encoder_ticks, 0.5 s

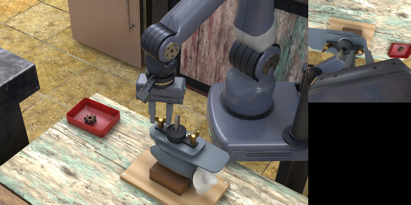R joints -38 13 105 0 63 139, 325 207 1016, -1 0 -100, 98 -20 -1, 28. Torso joints 506. Camera 351 1047 1790, -1 -76 -65, -100 1 0
1618,2198,3237,2051,2762,3630,28,506

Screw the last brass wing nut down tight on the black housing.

1620,2199,3237,2055,2764,3842,0,506
